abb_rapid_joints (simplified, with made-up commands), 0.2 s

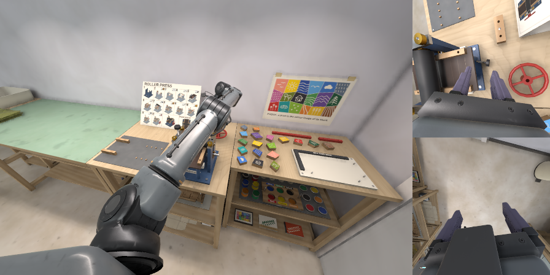R joints -18 139 35 110 -79 45 138, 420 -330 260, 0 0 -100, 0 -100 0, 94. L joints -61 135 -46 37 -57 91 18, 259 810 175, -44 -4 -90, 62 71 -33, 44. Torso joints 557. Base. Head 83 36. Camera 171 87 602, 10 80 -59, 99 -12 0
T_ROB_R: MoveAbsJ [-18.1,138.6,35.1,109.8,-78.6,45.0,137.7], v10, fine, tool0;
T_ROB_R: g_MoveTo 94.0;
T_ROB_L: MoveAbsJ [-60.7,134.9,-45.7,36.6,-57.0,91.2,18.1], v10, fine, tool0;
T_ROB_L: g_MoveTo 44.1;
Set_torso [557.3];
Set_base [0.0,0.0,0.0];
Set_head [83.0,36.5];

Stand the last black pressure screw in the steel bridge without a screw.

T_ROB_L: MoveAbsJ [-62.3,133.1,-46.3,34.2,-50.1,94.2,32.6], v50, fine, tool0;
Set_head [82.9,36.5];
